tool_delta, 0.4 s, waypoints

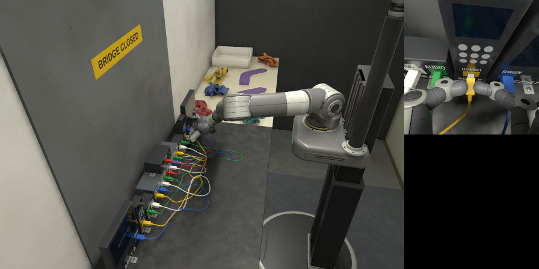R -107 997 1398, -72 67 20, 23 -4 97, 8, tips 0 -18 159, 30 126 155, 0 13 161, -30 126 155. Camera 1047, -2 58 82, 100 3 0

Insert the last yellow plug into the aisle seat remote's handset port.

R503500498500500500492t500511493i500500500m500483490r500500500
